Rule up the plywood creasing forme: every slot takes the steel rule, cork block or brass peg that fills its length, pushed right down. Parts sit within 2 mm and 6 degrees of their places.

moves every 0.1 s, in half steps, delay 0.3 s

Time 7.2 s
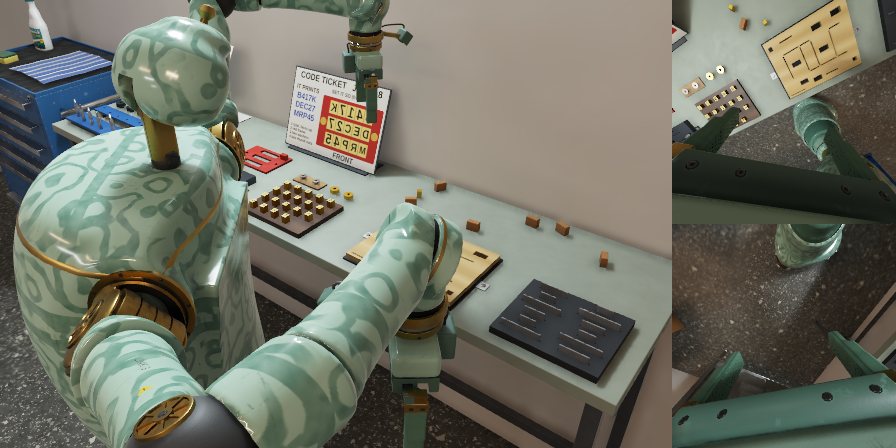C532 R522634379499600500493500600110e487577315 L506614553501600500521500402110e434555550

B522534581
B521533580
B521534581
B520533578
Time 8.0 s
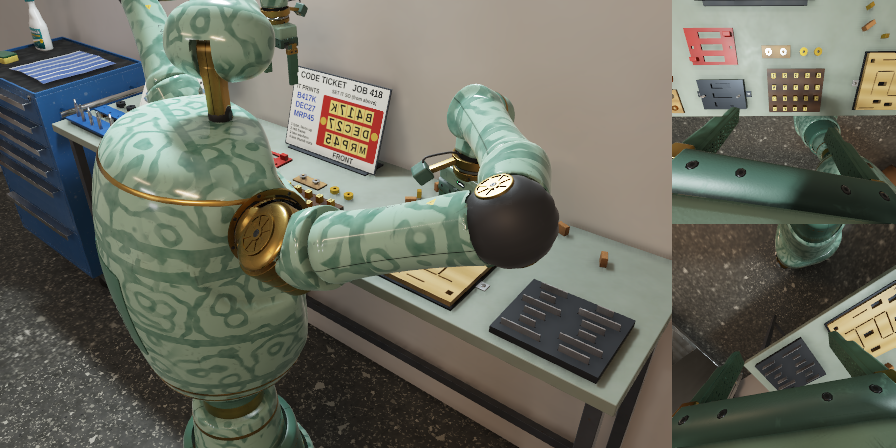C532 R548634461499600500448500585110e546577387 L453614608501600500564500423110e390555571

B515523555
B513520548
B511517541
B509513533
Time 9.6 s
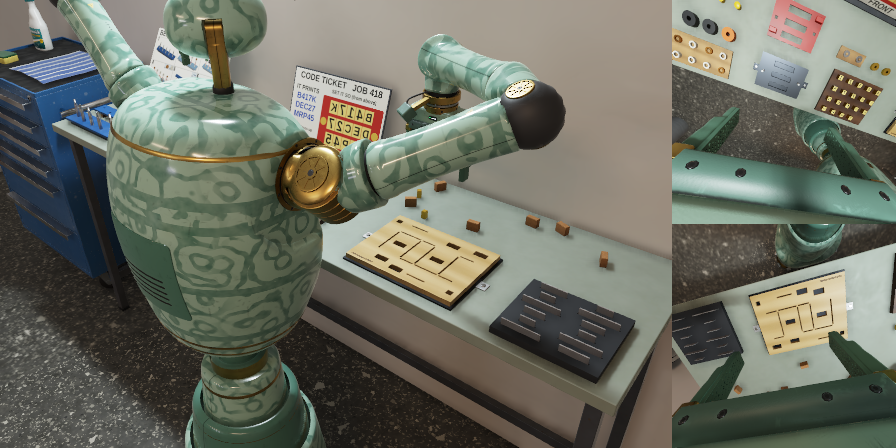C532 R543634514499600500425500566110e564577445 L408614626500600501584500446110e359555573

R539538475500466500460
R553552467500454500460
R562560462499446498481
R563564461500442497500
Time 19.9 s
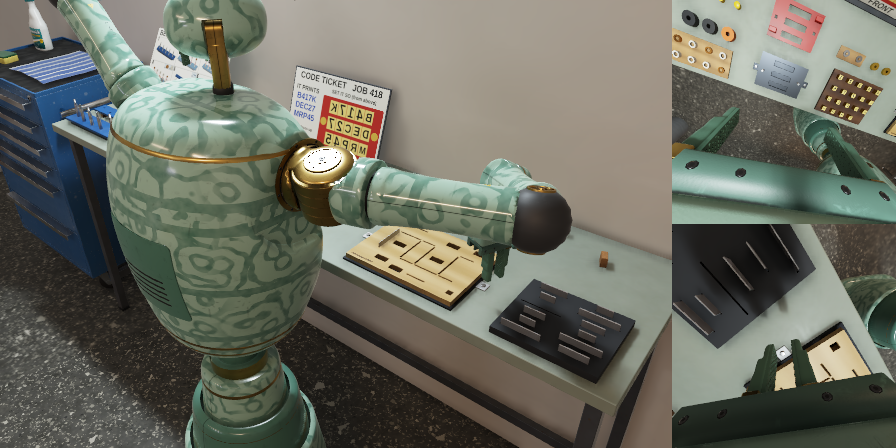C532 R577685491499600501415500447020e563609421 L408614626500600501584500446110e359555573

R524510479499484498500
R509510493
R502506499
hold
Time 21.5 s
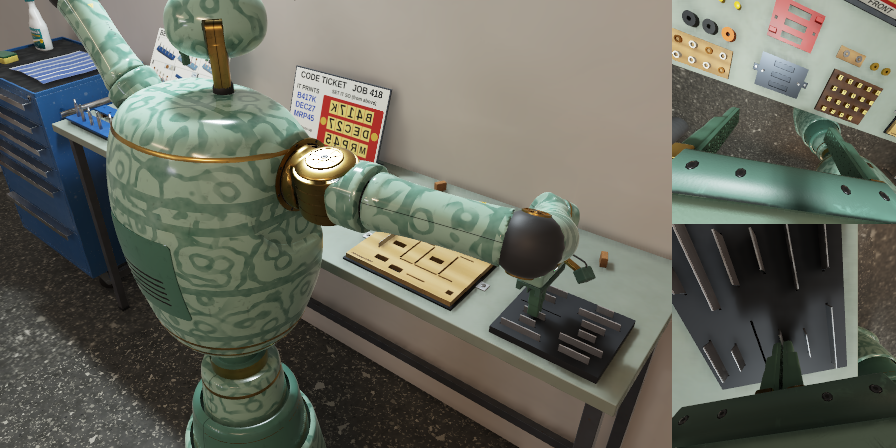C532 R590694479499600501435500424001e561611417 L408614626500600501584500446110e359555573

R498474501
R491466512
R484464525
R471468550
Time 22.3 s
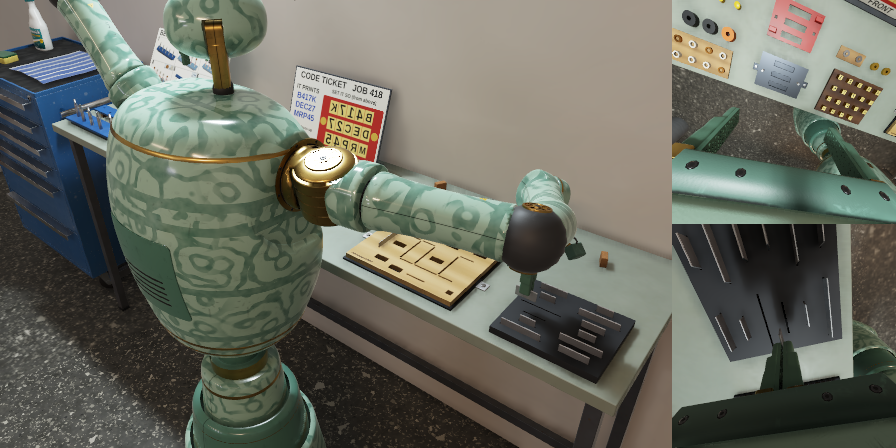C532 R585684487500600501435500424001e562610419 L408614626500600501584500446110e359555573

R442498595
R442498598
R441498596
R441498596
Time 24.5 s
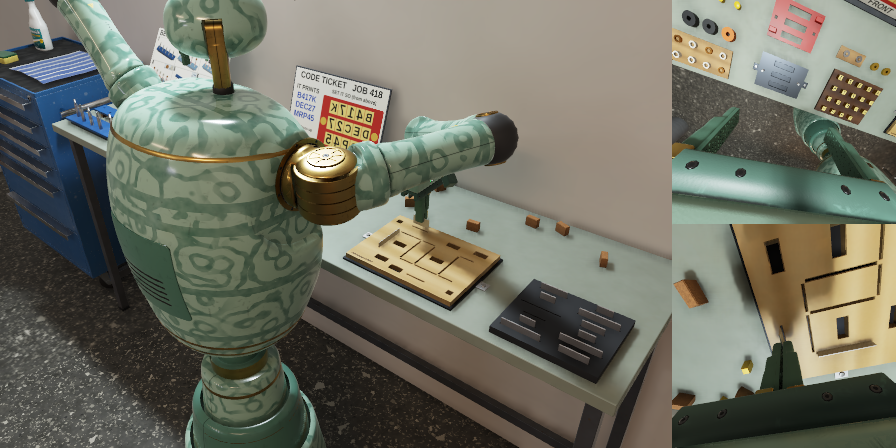C532 R541689557498600500435499424001e563607492 L408614626500600501584500446110e359555573

R500510500
R499510498
R502510499
R502510499
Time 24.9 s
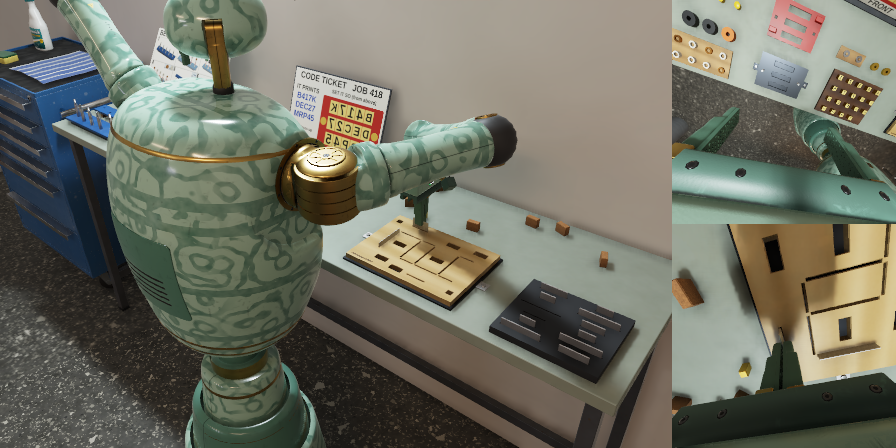C532 R541691557498600500435499424001e563609493 L408614626500600501584500446110e359555573

R500510500
R500508500
R500504500
hold
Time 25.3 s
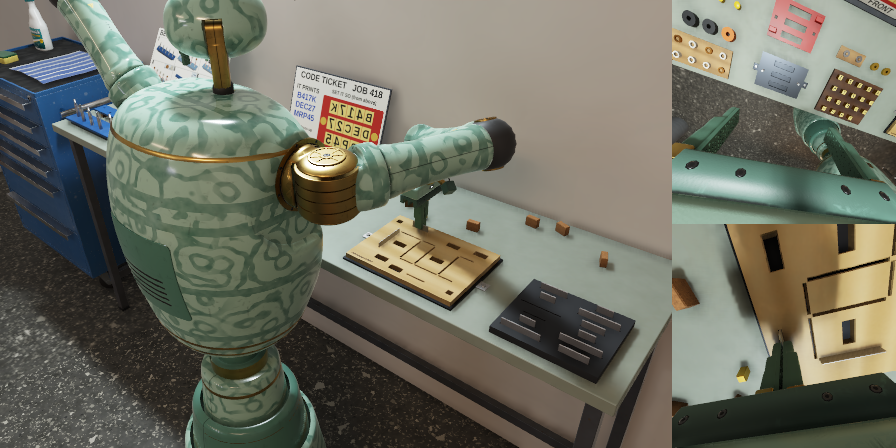C532 R541693557498600500435499424001e563610493 L408614626500600501584500446110e359555573

hold
R500502500500500500512
R502500499
R500496500
R499494498
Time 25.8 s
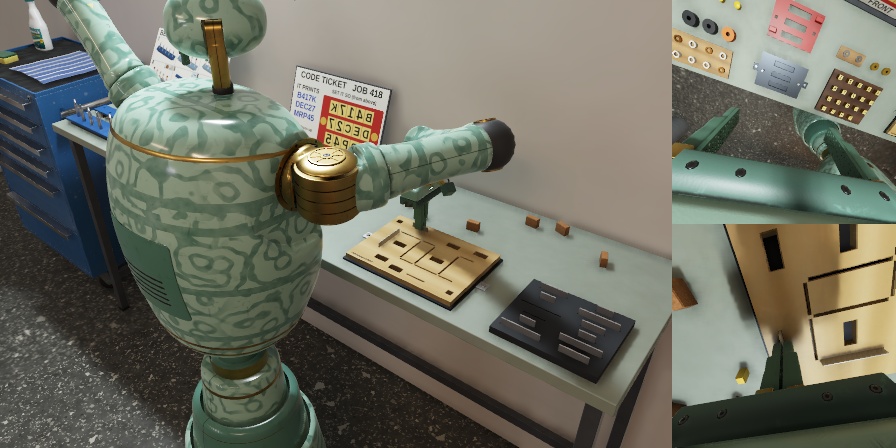C532 R541694557498600500435499424001e563611493 L408614626500600501584500446110e359555573

R499494498
R500492500
R502486499
R504480495
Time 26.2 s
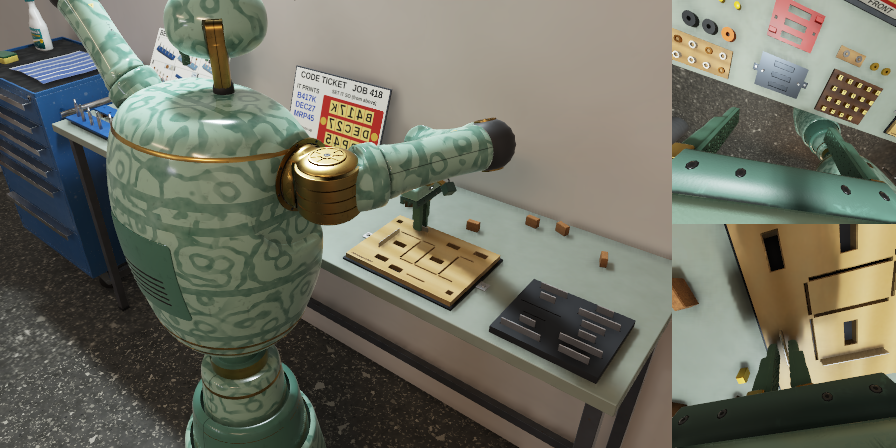C532 R541694557498600500435499424013e563610493 L408614626500600501584500446110e359555573

R517474482
R534474466502500499507e518476461
R556476444
R572480429
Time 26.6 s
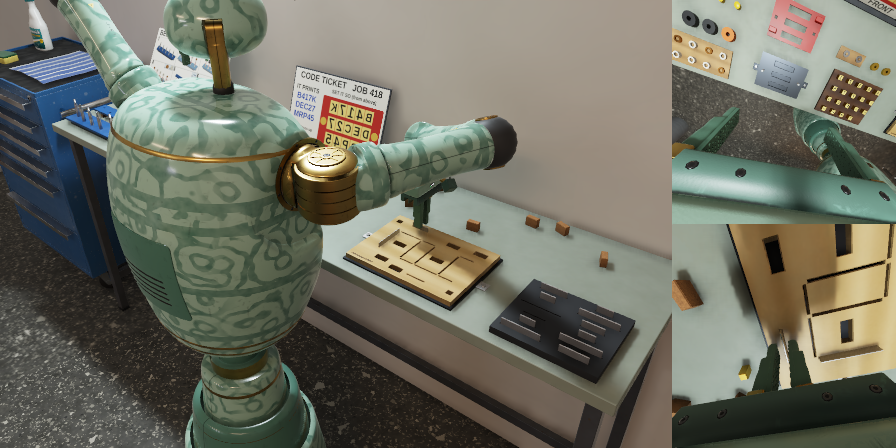C532 R542691557498600500435499424013e563609492 L408614626500600501584500446110e359555573

R580486420
R584492415
R585496414
R584498415
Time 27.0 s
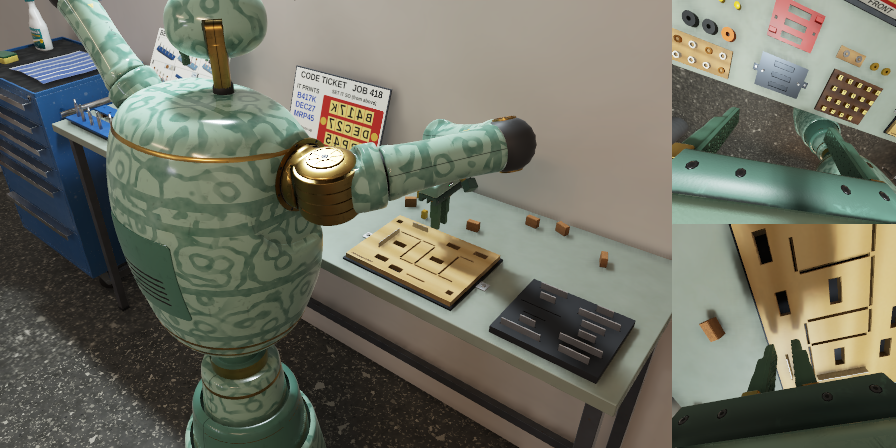C532 R553686546499600501435500424020e569605479 L408614626500600501584500446110e359555573

R584500415
R585500417e497502427
R585500417
R583502418
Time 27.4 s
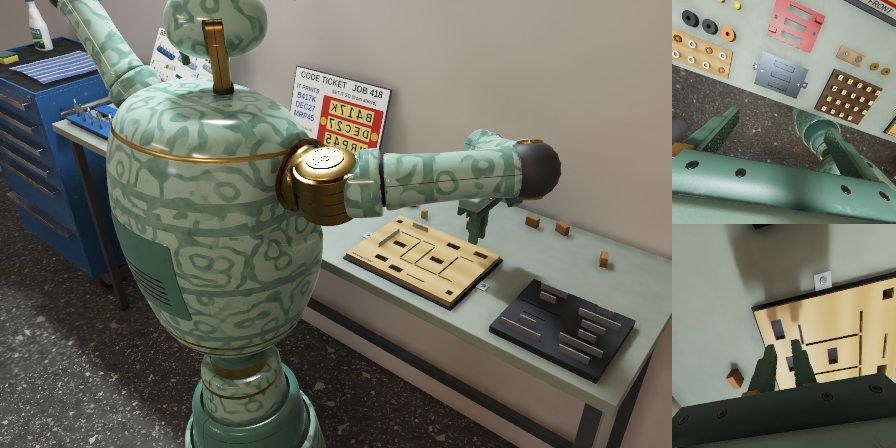C532 R572685527499600502435501424020e572606458 L408614626501600501584500446110e359555573

R580504420
R574504425
R558506440
R536508462
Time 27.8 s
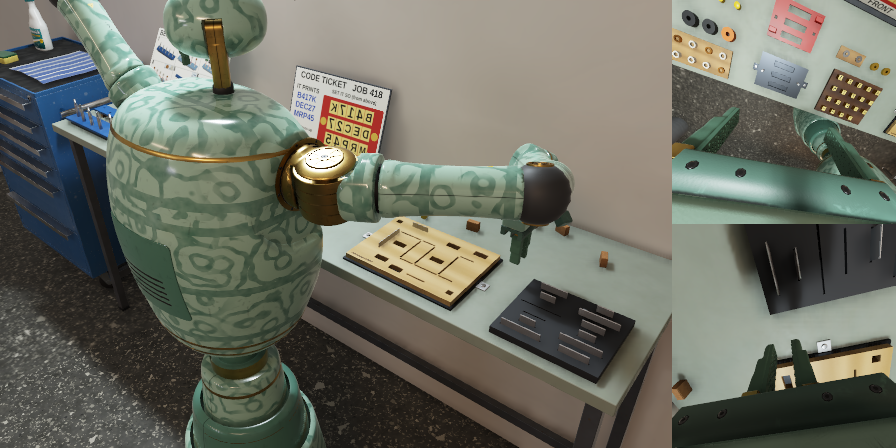C532 R593685507499600502435501424020e570608440 L408614626500600501584500446110e359555573

R519510483
R506510495
hold
hold
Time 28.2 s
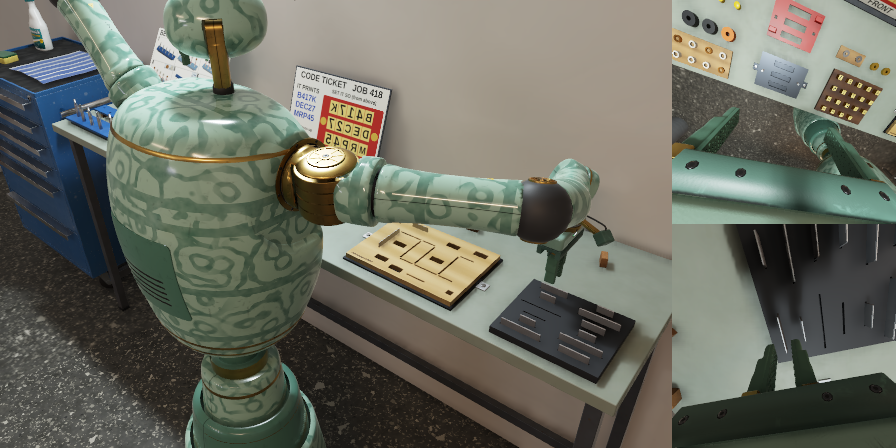C532 R603687496499600502435501424020e569609436 L408614626500600501584500446110e359555573

hold
R500512500
R500524500
R500526500
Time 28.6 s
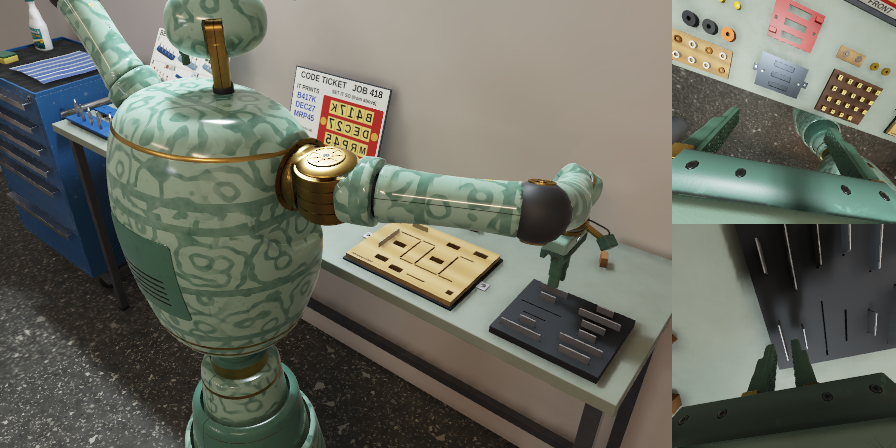C532 R604688496500600502435501424020e569610436 L408614626500600501584500446110e359555573

R500518500
R499510498
R500502500500500500480
R500500500
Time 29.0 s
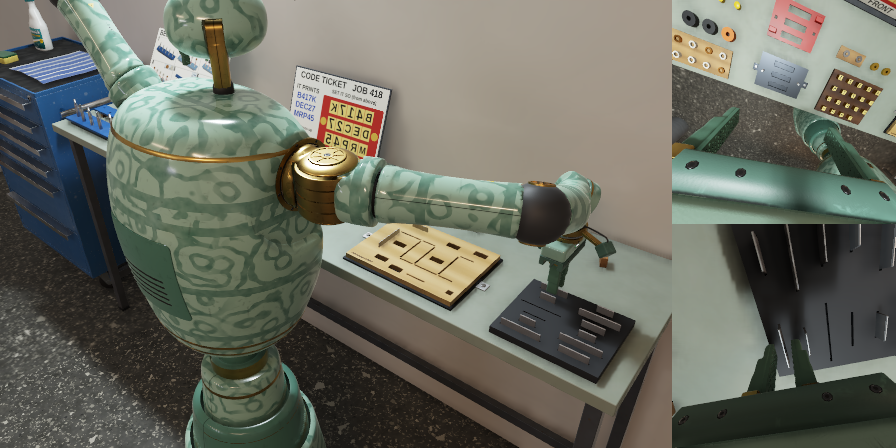C532 R604693496499600502435501424020e569611437 L408614626500600501584500446110e359555573

hold
hold
hold
hold
hold
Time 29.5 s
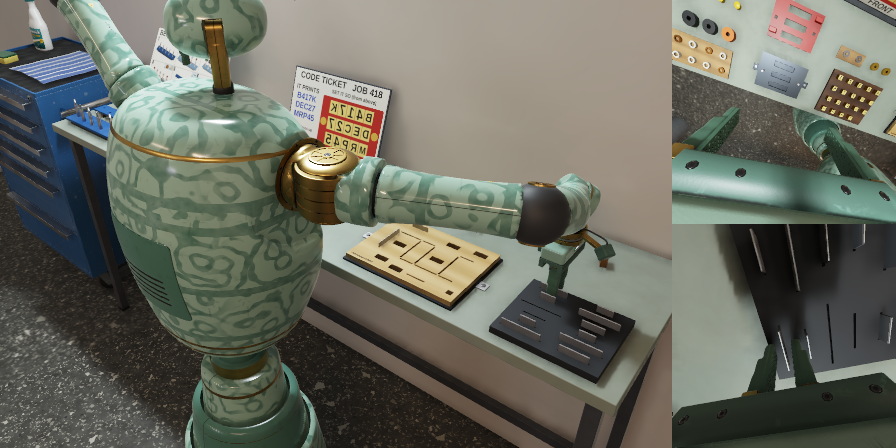C532 R604694496499600502435501424020e569612437 L408614626500600501584500446110e359555573

hold
R500496500
R498486501
R497474502
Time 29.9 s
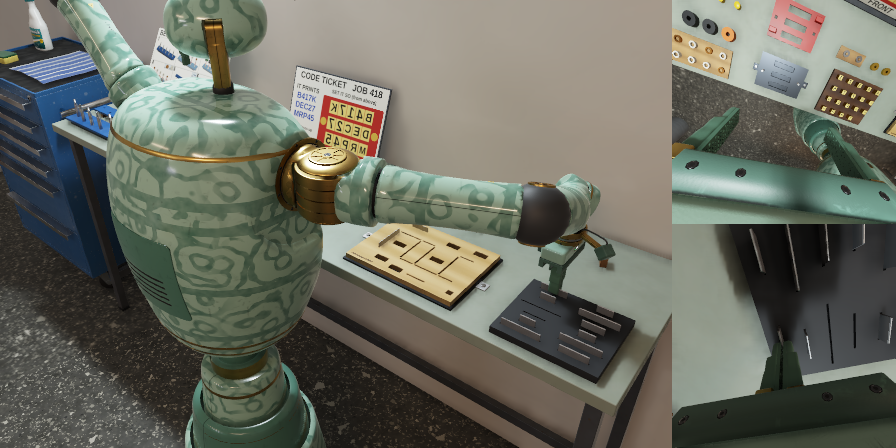C532 R604694496499600502435501424001e569612437 L408614626500600501584500446110e359555573

R488466507e500482497
R473464518
R451466538
R428472558
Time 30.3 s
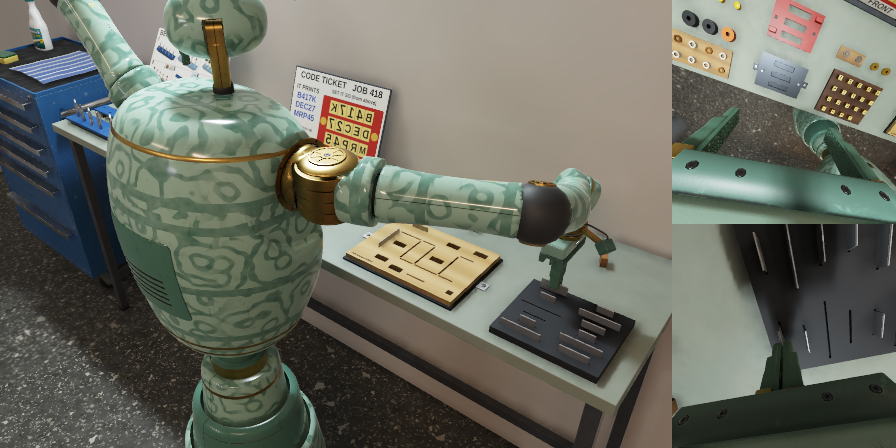C532 R604690496499600502435501424001e569611436 L408614626500600501584500446110e359555573

R413480570
R405486576
R403494577e509484561
R403498577e507484575
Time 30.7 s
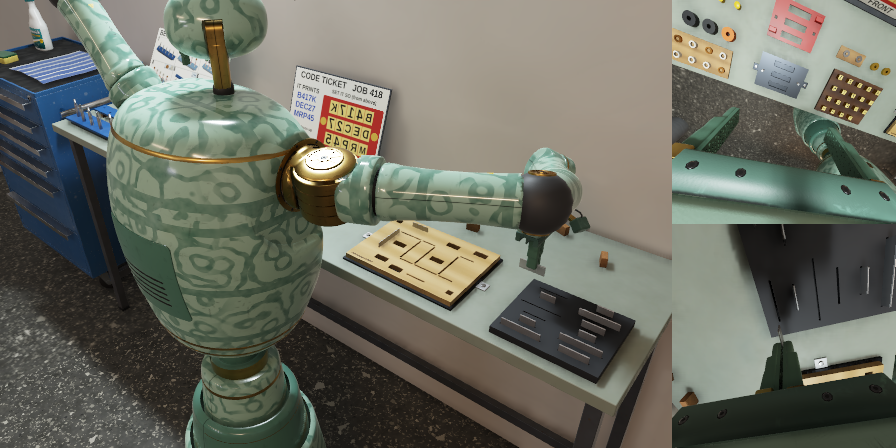C532 R589683508500600501435501424001e570607440 L408614626500600501584500446110e359555573

R402498576e504488580
R400500577e499488587
R402500579
R403500577
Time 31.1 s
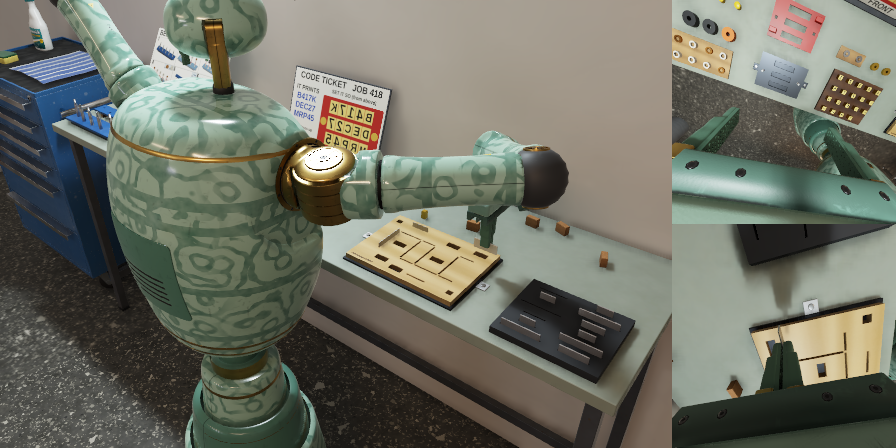C532 R570682523500600501435500424001e571604451 L408614626500600501584500446110e359555573

R407506572
R413510567
R434514551
R454518535
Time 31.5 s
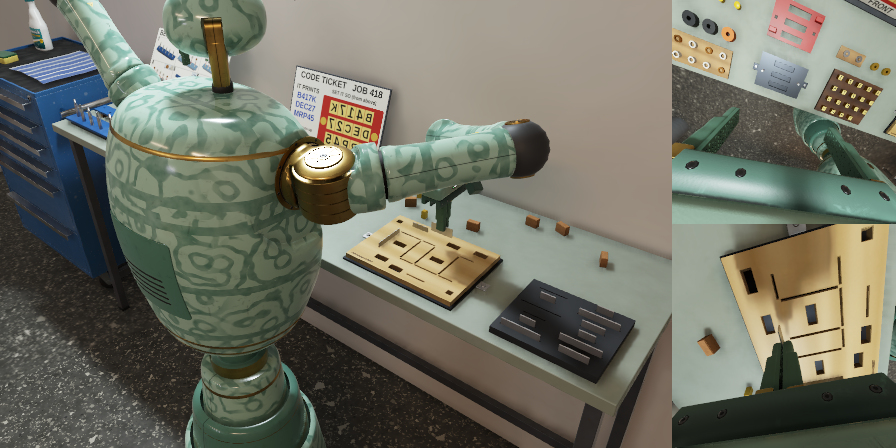C532 R546683541499600500435500424001e569602477 L408614626500600501584500446110e359554573

R477522516
R494520505
R500512500
hold
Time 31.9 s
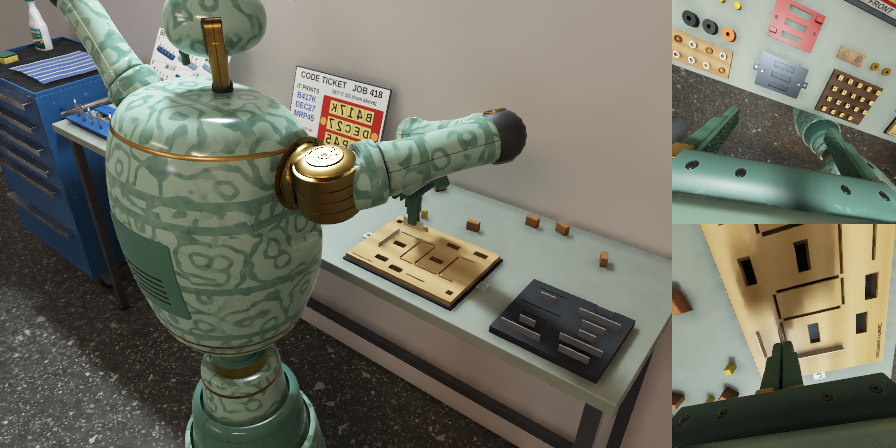C532 R535687549499600500435499424001e565605488 L408614626500600501584500446110e359554573

hold
hold
R502502499
R502506499
R500508497
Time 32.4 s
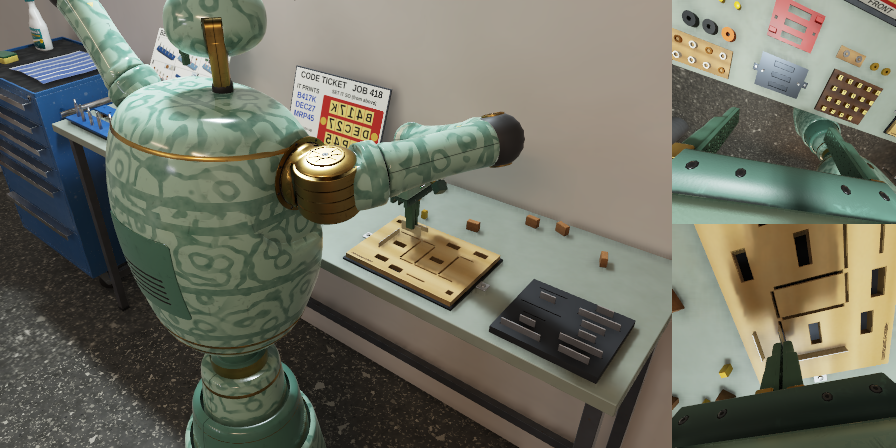C532 R535689550499600500435499424001e565606489 L408614626500600501584500446110e359554573

R499508498
R500508500
R500508500
R499508498
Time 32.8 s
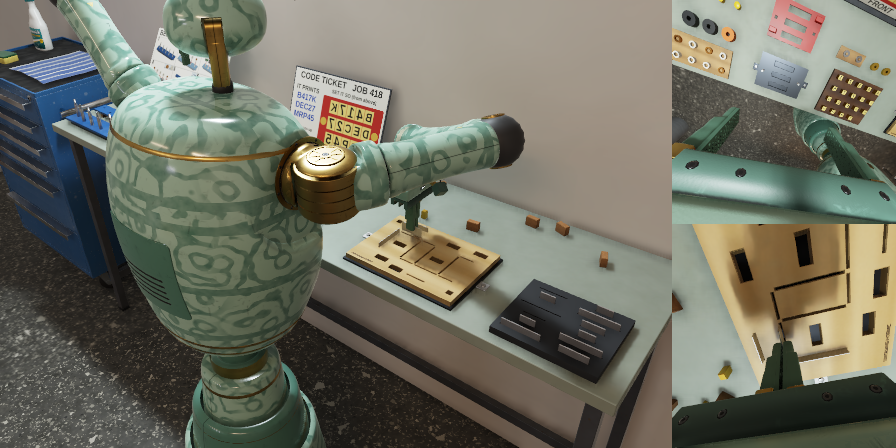C532 R535690549499600500435499424001e565607488 L408614626500600501584500446110e359554573

R499508498
R500508500
R500510500
R500508500
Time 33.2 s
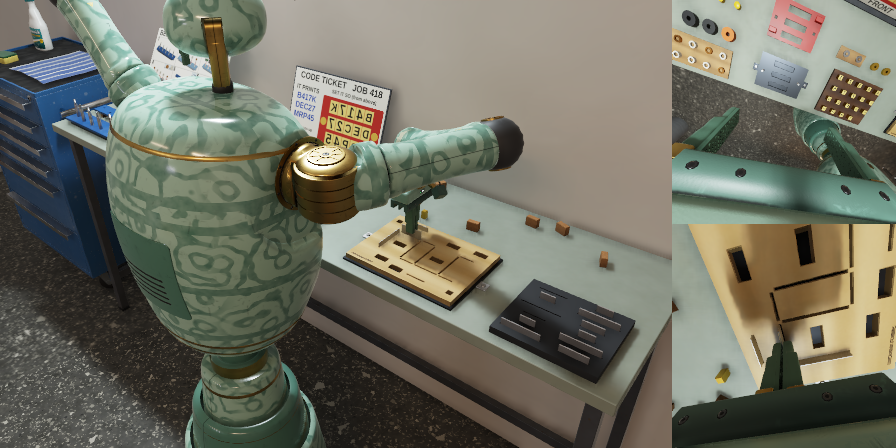C532 R535692549499600500435499424001e565608489 L408614626500600501584500446110e359554573

R500508500
R500506500
hold
hold
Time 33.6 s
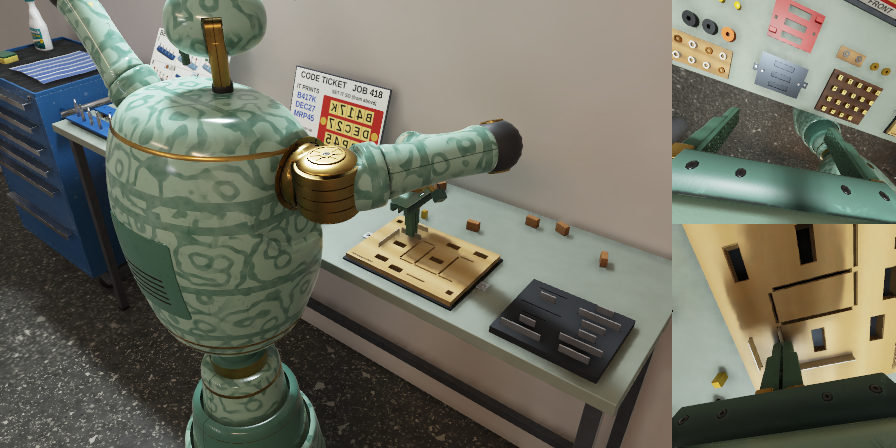C532 R535694550499600500435499424001e565609489 L408614626500600501584500446110e359554573

R502502499500500500512
R502500499
R499498498
R499496498
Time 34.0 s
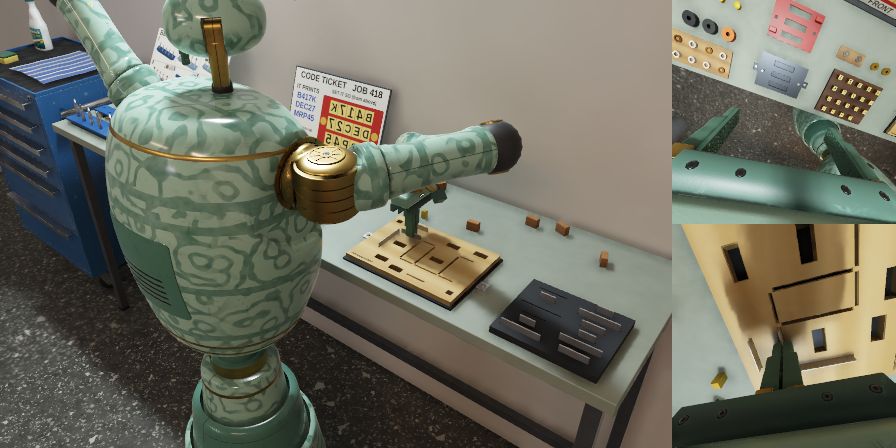C532 R535694550499600500435500424001e565610489 L408614626500600501584500446110e359554573

R499494498
R500492500
R502486499
R504478495
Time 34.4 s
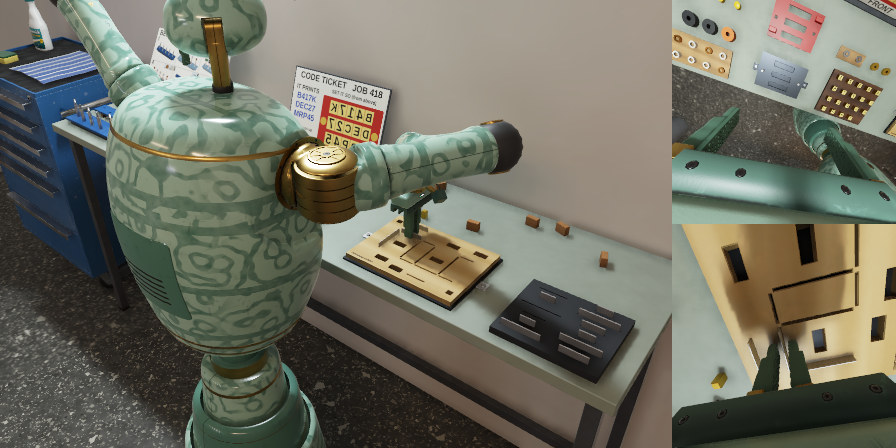C532 R535694549499600500435500424013e565609489 L408614626500600501584500446110e359554573

R512474476
R523474454500500500507
R539478427
R552480404e526482399
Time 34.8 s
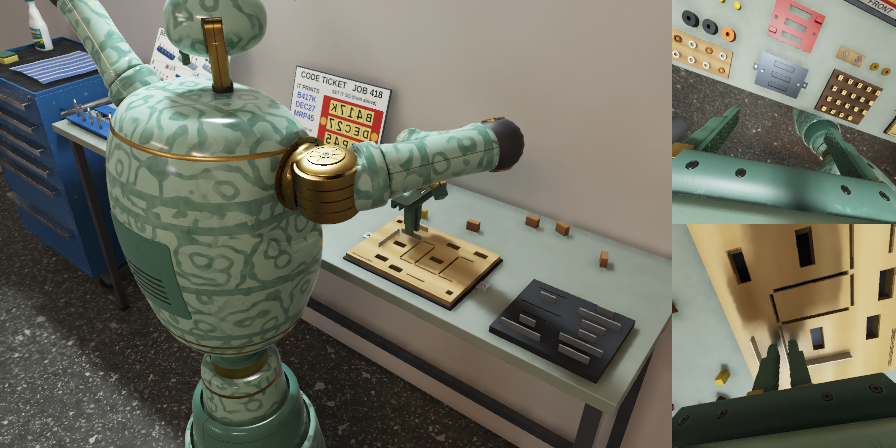C532 R536690548499600501435500424013e566607486 L408614626500600501584500446110e359554573

R558486392
R558490389
R560494388
R560500385
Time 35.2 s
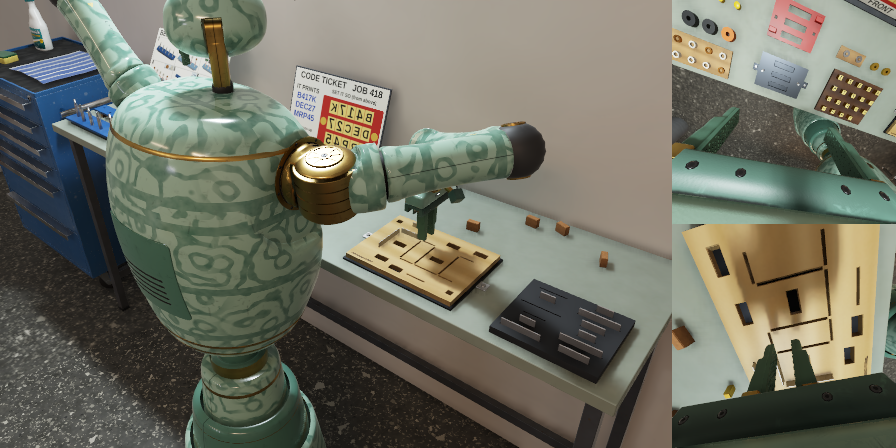C532 R544686534499600501435500424020e570604471 L408614626500600501584500446110e359555573

R560502385
R560502385
R560502385
R560502385
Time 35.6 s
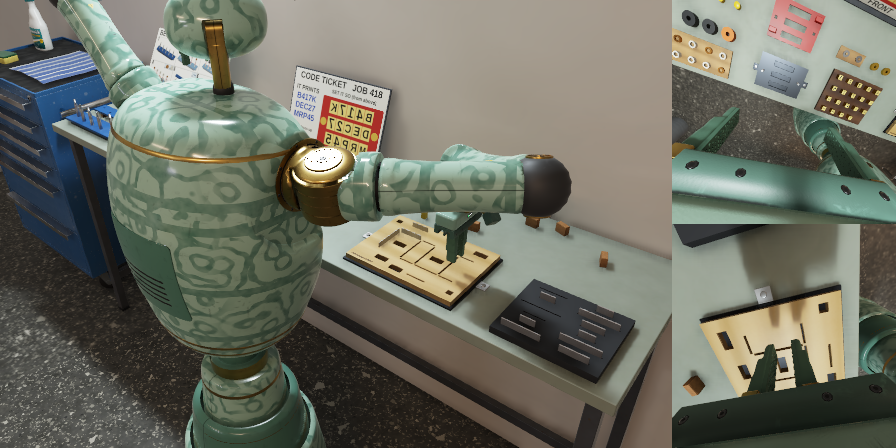C532 R557685510499600502435501424020e570605442 L408614626501600501584500446110e359555573

R558504389
R553506398
R541508423497500500500
R530508447
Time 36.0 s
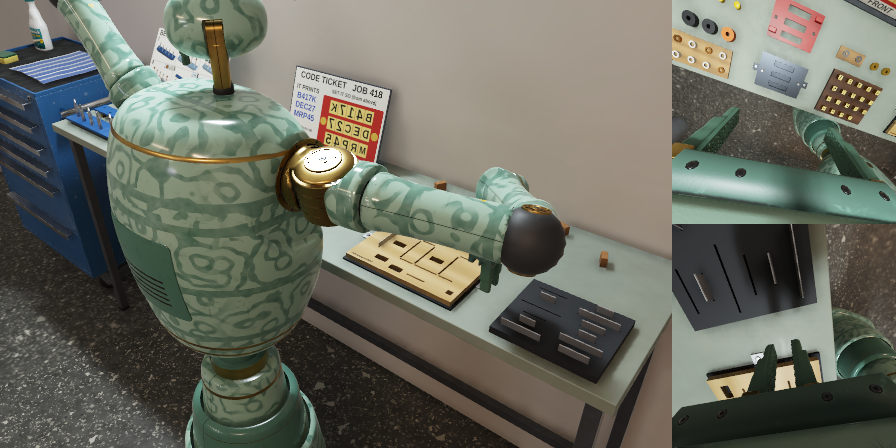C532 R570685485499600502435501424020e559611415 L408614626501600501584500446110e359555573

R516510472
R505510491
R500506497
hold
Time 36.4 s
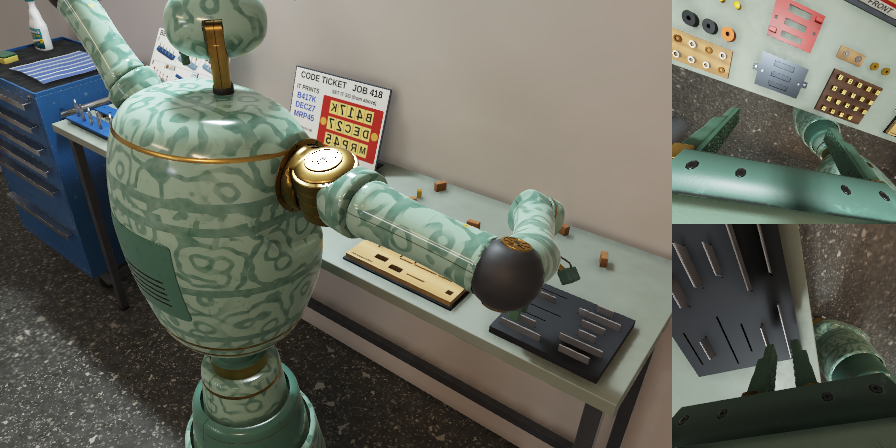C532 R580687468499600502435501424020e550613403 L408614626500600501584500446110e359555573

hold
hold
R500512500
R500524500
R500524500
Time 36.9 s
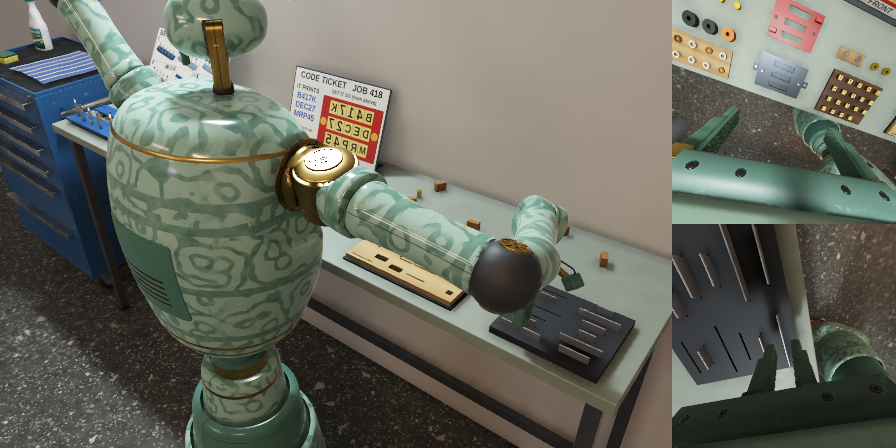C532 R580688467499600501435501424020e550613403 L408614626500600501584500446110e359555573

R502518499
R499510498
R499504498500500500480
R500500500
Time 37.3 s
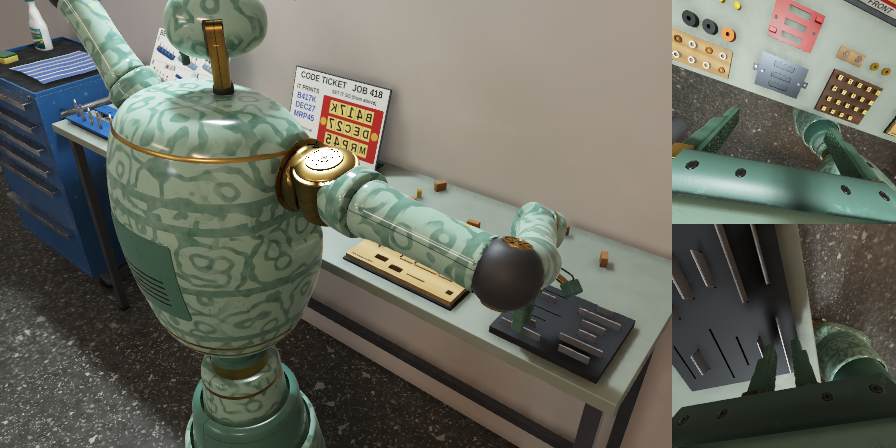C532 R580693467499600501435500424020e551613404 L408614626500600501584500446110e359555573

hold
hold
R500496500
R500486500
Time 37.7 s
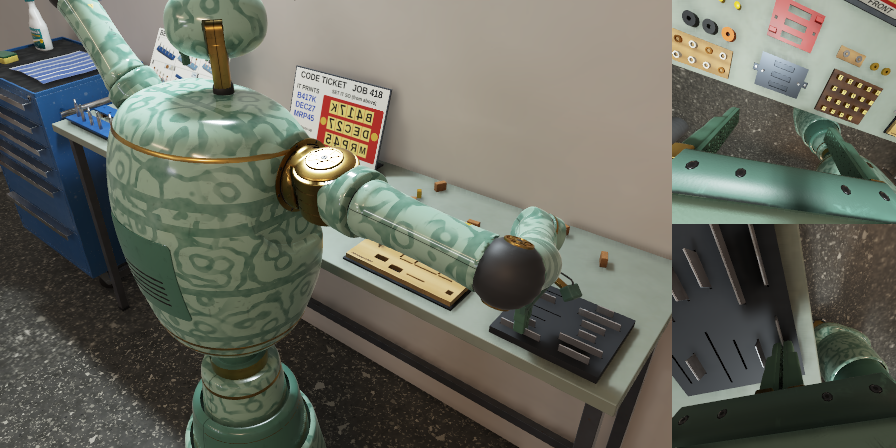C532 R580694467499600501435500424001e551613405 L408614626500600501584500446110e359555573

R498474501
R493468511500504500500
R486466521500508500500
R472468542500520500500
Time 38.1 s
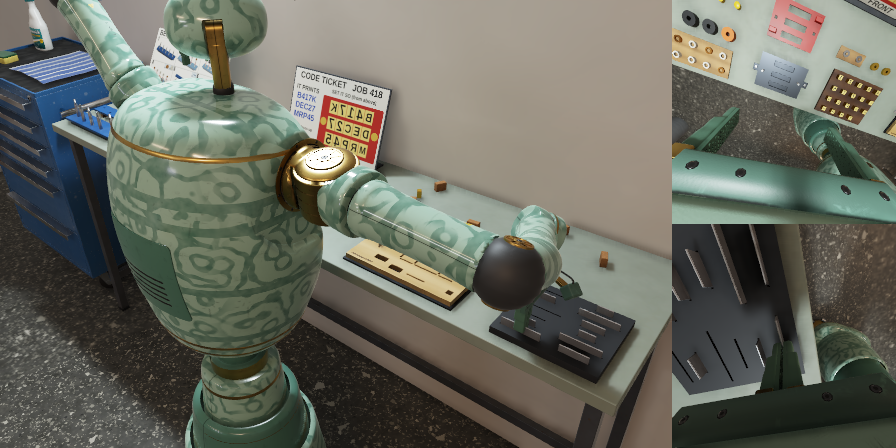C532 R580692467499600501435500424001e551613404 L408614626500600501584500446110e359555573

R458472563499534498500
R449480578500546500500
R445488583500554500500
R444494584500558500500e549482576
